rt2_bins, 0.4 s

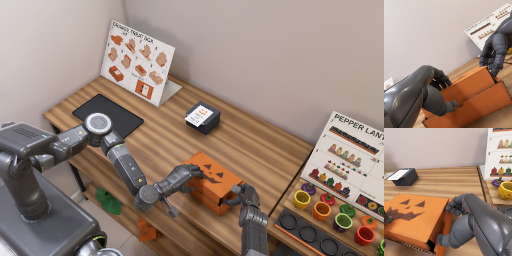R 531 -275 882, 5 68 -73, 99 -13 -5, 60, tips 15 9 124, 21 84 125, 4 84 126, -13 84 122, -27 87 109. L 478 -141 905, 58 -18 -80, -80 6 -60, 39, tips 15 -21 125, 21 -74 126, 4 -76 126, -12 -75 121, -28 -76 109. Base. Camera -78 -559 1958, 53 42 -74, 61 -79 -1

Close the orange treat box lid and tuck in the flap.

0 128 128 128 128 128 128 136 127 129 129 128 128 128 128 128 128 128 128 128 128 128 128 126 128 108 128 128 128 157 128 128 128 128 128 128 128 130 128 128 128 128 128 128 128 128 128 128
